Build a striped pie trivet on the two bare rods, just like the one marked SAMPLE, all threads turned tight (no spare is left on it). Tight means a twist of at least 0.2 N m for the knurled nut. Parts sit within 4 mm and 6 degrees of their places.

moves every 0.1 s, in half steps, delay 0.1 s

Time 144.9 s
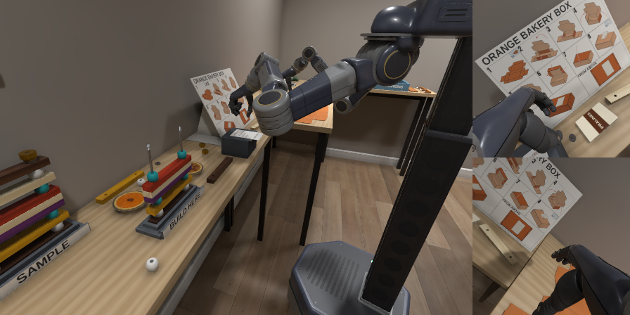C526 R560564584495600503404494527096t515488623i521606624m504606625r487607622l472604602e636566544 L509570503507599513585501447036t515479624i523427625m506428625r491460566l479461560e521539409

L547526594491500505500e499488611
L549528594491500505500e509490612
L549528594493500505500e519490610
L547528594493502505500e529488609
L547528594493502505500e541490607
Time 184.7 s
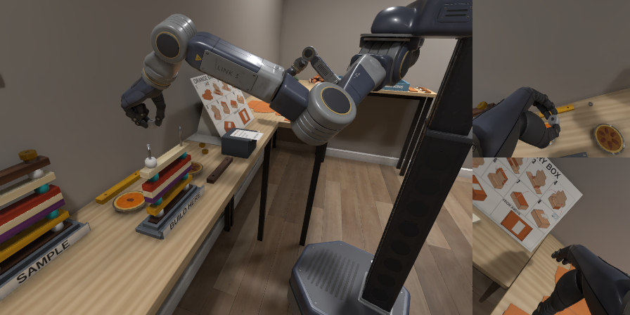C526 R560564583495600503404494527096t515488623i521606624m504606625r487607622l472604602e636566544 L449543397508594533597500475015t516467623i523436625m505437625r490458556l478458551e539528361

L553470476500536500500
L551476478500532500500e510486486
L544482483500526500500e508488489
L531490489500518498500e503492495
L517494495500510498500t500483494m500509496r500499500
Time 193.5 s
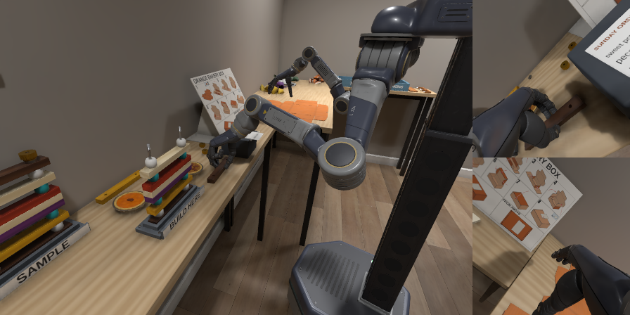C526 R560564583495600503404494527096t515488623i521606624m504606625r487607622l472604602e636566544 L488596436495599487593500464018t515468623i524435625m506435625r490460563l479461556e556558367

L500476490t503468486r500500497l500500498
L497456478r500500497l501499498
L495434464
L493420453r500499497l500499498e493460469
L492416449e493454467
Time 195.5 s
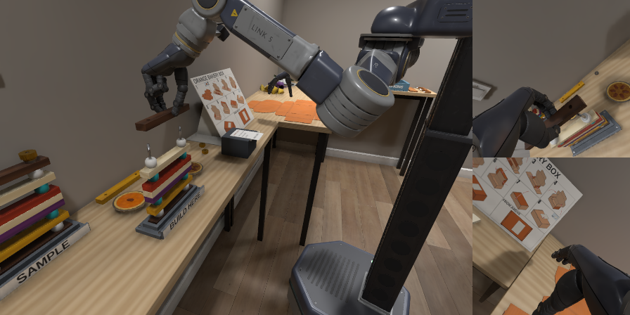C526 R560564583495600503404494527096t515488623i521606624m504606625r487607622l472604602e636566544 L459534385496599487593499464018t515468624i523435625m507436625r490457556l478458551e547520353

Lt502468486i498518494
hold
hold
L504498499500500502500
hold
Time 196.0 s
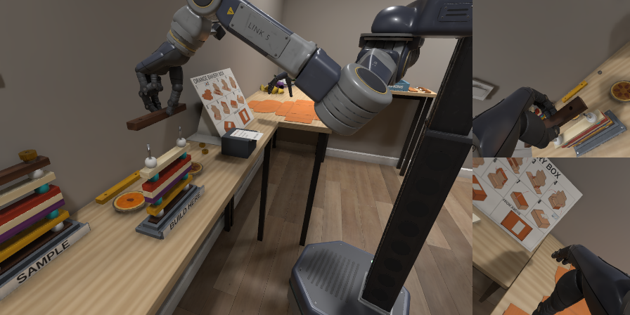C526 R560564583495600503404494527096t515488623i521606624m504606625r487607622l472604602e636566544 L458534384495599487593500464018t514468624i523436625m507435625r490457556l478458551e547520353

hold
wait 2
L505496503
Lt505468486i498517494m498518492
hold
hold
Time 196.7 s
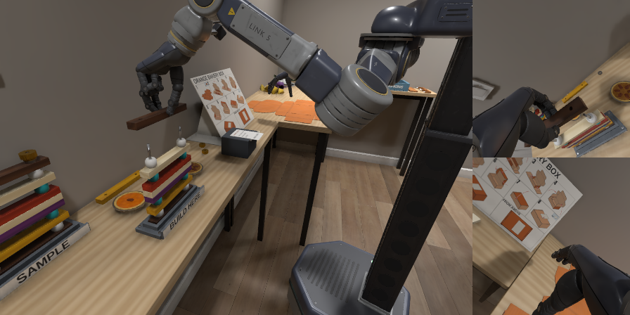C526 R560564583495600503404494527096t515488623i521606624m504606625r487607622l472604602e636566544 L458533384495599487593500464018t514468624i523436625m506435625r490457556l478458551e547520353

Ll501502503
Lm500517492
Ll501502503
Ll501502502
hold
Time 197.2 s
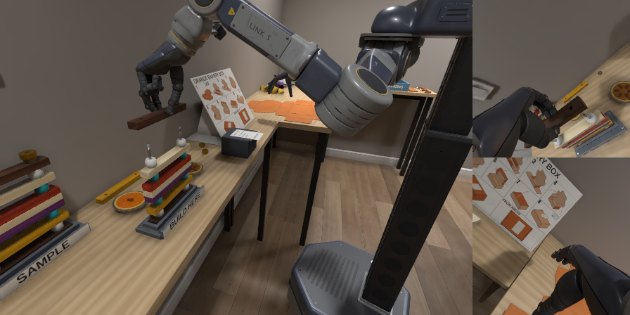C526 R560564583495600503404494527096t515488623i521606624m504606625r487607622l472604602e636566544 L458533384495599487593500464018t514469624i524436625m507435625r490457556l479461553e547520353

hold
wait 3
L508512501502498502500
L512526500503496504500
L510534499503496504500
L506530499502498502500
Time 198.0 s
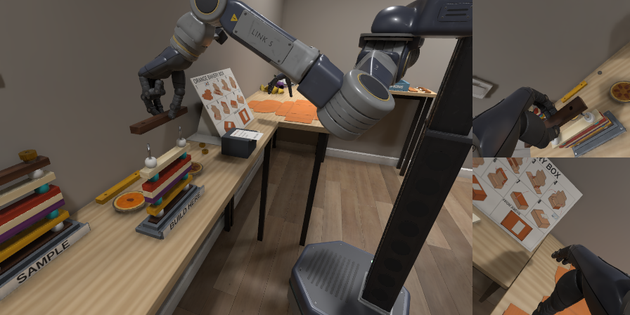C526 R560564583495600503404494527096t515488623i521606624m504606625r487607622l472604602e636566544 L459537384494599488594502466018t514469624i524436625m507435625r490457556l479462554e549525352

L504526499502498500500
L504520499
L504514499
L504512501e506504497
hold
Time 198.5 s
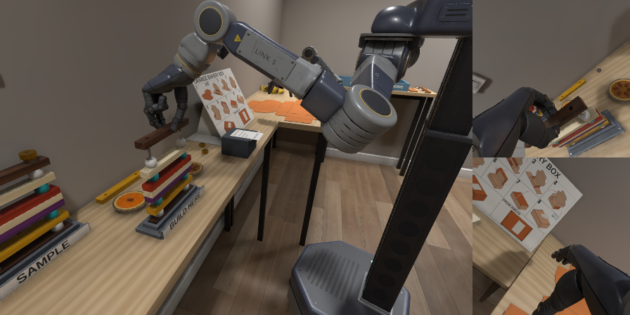C526 R560564583495600503404494527096t515488623i521606624m504606625r487607622l472604602e636566544 L460544384494599489594503467018t514469624i524436625m507435625r490457556l479462554e551529352

hold
hold
hold
L502508500
L502518500
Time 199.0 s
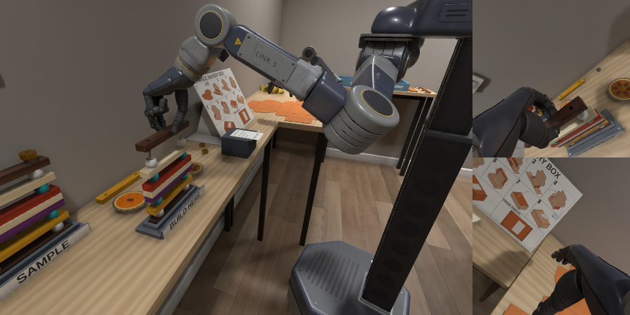C526 R560564583495600503404494527096t515488623i521606624m504606625r487607622l472604602e636566544 L460545384494599489594503467018t514469624i524436625m507435625r490457556l479462554e551529352

L502524500
L504524501
L504518501
L504510499
hold
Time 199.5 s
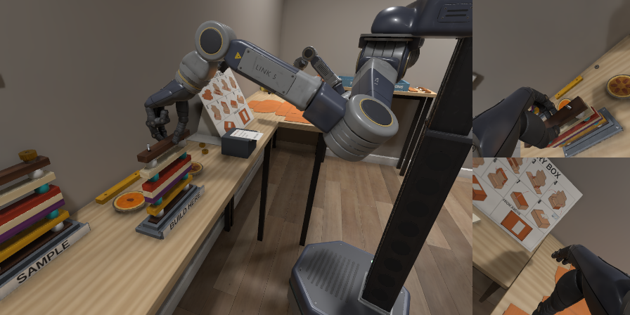C526 R560564583495600503404494527096t515488623i521606624m504606625r487607622l472604602e635566544 L460551384494599489594503467018t514469624i524436625m507435625r490457556l479462554e552533352

hold
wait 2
Lt502483495i499509498m499509497
Lt500499500i500501500m500501500
Lt500501500i500499500m500499500
Lt500502500i500497500m500497500
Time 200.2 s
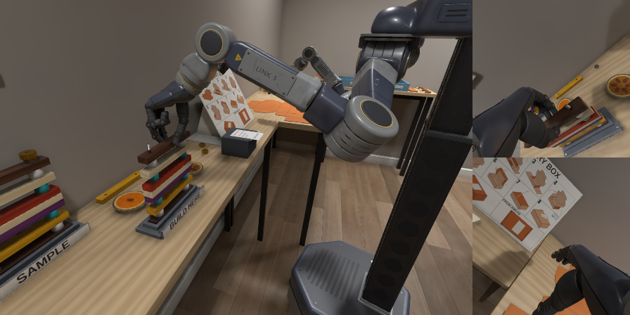C526 R560564583495600503404494527096t515488623i521606624m504606625r487607622l472604602e635566544 L460551384494599489594503467020t514471624i524435626m507435625r490457556l479462554e553533352

Lt500503499i500496499m500496499
Lt500508500i500492500m500493500r500501502l500500501
Lt501507500i500495500m500495500r500501504l500500503
hold
Lr500501506l500499503
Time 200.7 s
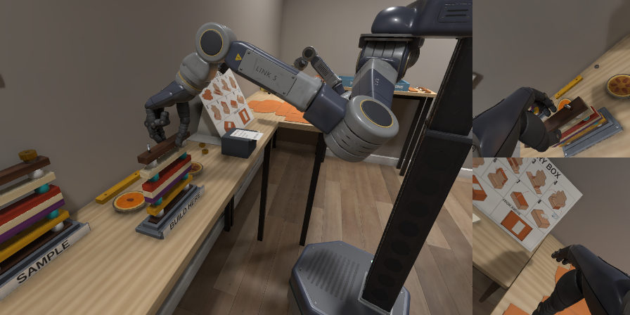C526 R560564583495600503404494527096t515488623i521606624m504606625r487607622l472604602e635566544 L460551384494599489594503467035t514478624i524428625m507428625r490458559l479462556e553533352

Lr500501505l500499502
L502488498r500501505
L499472494r500500502l500500501
L499460492r500500502
L501458494r500500501
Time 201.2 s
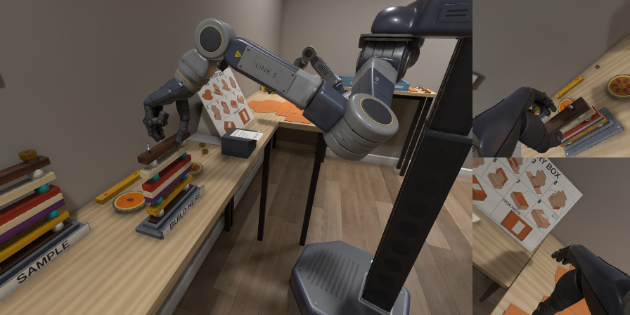C526 R560564583495600503404494527096t515488623i521606624m504606625r487607622l472604602e635566544 L459548383494599489594503467036t515479624i524428625m507427625r490460565l478461559e551530352

L504472499
L505490509e500490498
L506502511
L505502505
hold
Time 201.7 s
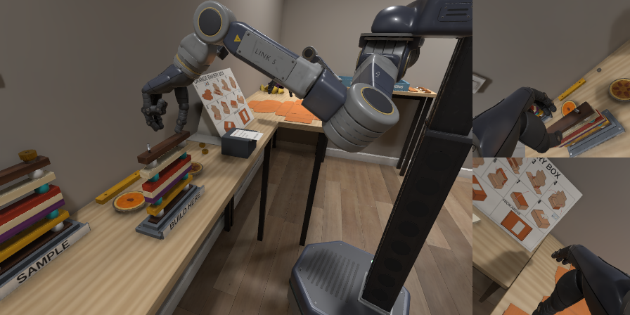C526 R560564583495600503404494527096t515488623i521606624m504606625r487607622l472604602e636566544 L459544384494599489594503467036t515479624i524428625m507427625r490460566l478461559e551528352

hold
hold
Lt500503501i499495501m499504498
Lt500513502i497484502m499517487
Lt500525501i494474500m499528467
Lt500528498i493474497m500523459
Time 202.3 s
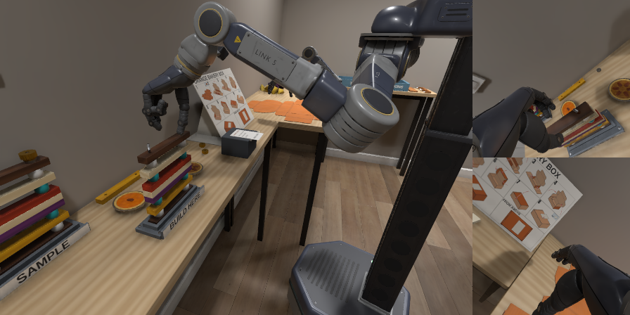C526 R560564583495600503404494527096t515488623i521606624m504606625r487607622l472604602e636566544 L460544384494599489594503467048t515492626i521412627m505446610r490460566l478461559e551528352

Lt500520497i494483497m501511466
Li497492498m501502485
Lm500501494
Lm500500496
L502498502t501497501i500504501
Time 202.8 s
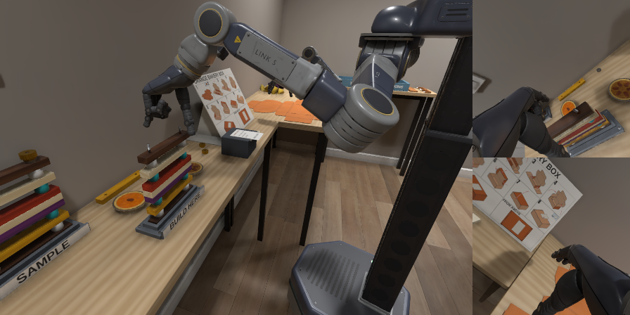C526 R560564583495600503404494527096t515488623i521606624m504606625r487607622l472604602e636566544 L460544384494599489594503467071t514512623i515394624m506457576r490460566l478461559e551528352

L501500510502498500500t501488501i500511501
L499502522502492500500t501485500i500511501
L494504541504486499500t500488499i500514495
L491506558506480499500t500491494i500513488
L486510567506476497500t500489487i501514483
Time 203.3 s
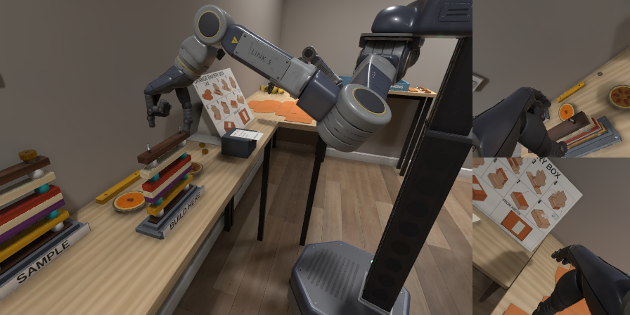C526 R560564583495600503404494527096t515488623i521606624m504606625r487607622l472604602e636566544 L458545392495600492597503477044t516495623i515415620m506457574r490460566l478461559e547528355

L482516567508474497500t500490484i501510487
L479526564508472499500t501490488i501510494e461502534
L476538556508472499500t501491495i500502500e465506536
L473542551508474501500t500494498i500503499m500500499r500500499
L473546549508474501500t500498499i500503500m500499500r499500500
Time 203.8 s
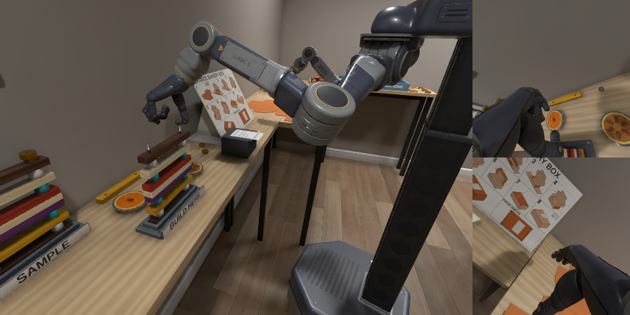C526 R560564583495600503404494527096t515488623i521606624m504606625r487607622l472604602e636566544 L451553409498600499600502502022t517479607i516427608m506457574r490460566l478461559e537530364

L473550547506474499500t500498499m500500501r499500500
L473550547506474501500m500500501r500500501
L474552544507472503500t500498500i500501500
L474552544509472503500t500496499i501505498m500500499r500500499e473514549
L474550544508474501500t501490497i502512495m500500497r500500497l501499498e473510551
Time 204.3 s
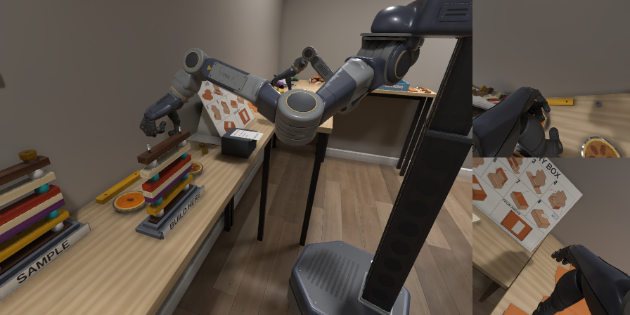C526 R560564583495600503404494527096t515488623i521606624m504606625r487607622l472604602e636566544 L443568422497600505596501527017t517476606i517431607m506457574r490460566l478461559e530535377

L476550544506474501500t500499500i500502500m500500499r500500499l501500500e476512554
L477552546507474503500t500503501i499495502m500500501r500500501e478514558
L477552546507474505500t500505502e479512562
L476550544507474505500l500500501
L478548544507474505500i500499500
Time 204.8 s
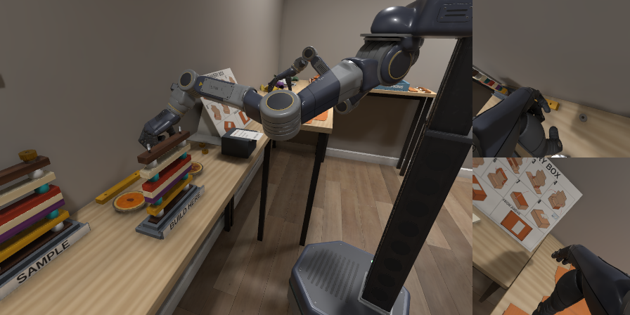C526 R560564583495600503404494527096t515488623i521606624m504606625r487607622l472604602e636566544 L435582434493599511587501550017t517475606i517430608m506457574r490460566l479461559e524538392

L481542537507476503500
L486534530505482503500
L491522520502488502500
L496512511502492502500
L499504504
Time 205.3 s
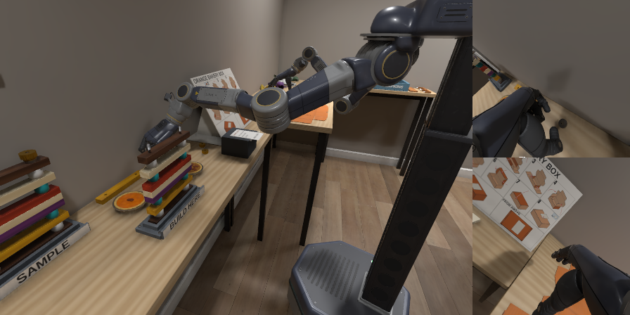C526 R560564583495600503404494527096t515488623i521606624m504606625r487607622l472604602e636566544 L431591442489599513578500563017t517476607i517430607m506457574r490460566l479461560e522539404

hold
hold
hold
L502512502
L501528504
L499538504
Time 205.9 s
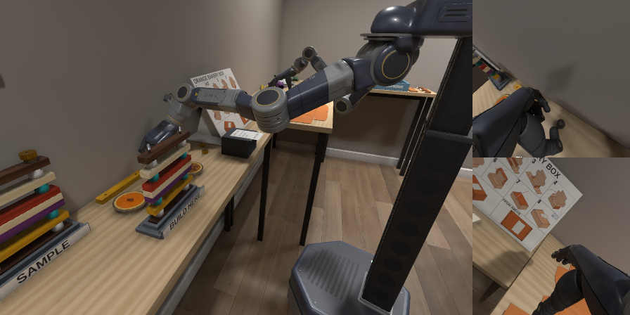C526 R560564583495600503404494527096t515488623i521606624m504606625r487607622l472604602e636566544 L431593443489598514578500563017t517476607i517430607m506457574r490460566l479461560e522540406

L499538504
L501530504
L502518502
L502506502
hold
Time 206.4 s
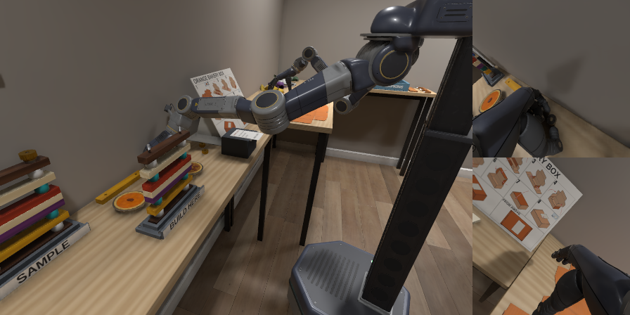C526 R560564583495600503404494527096t515488623i521606624m504606625r487607622l472604602e636566544 L430601444489598514578500563017t517475606i517430607m506457574r490460566l479461560e522542409

hold
hold
Lt501495500i501505500
L502500498
L502498498
Li500505500
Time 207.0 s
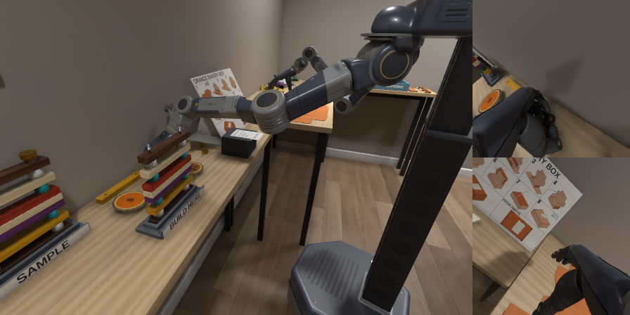C526 R560564584495600503404494527096t515488623i521606624m504606625r487607622l472604602e636566544 L430601444489598514578500563011t517472606i518435607m506457574r490460566l479461560e522542410

hold
Lt500499500i500505500
Lt500497500i501505500
L504498499
Lt500499499i500501499l500500499
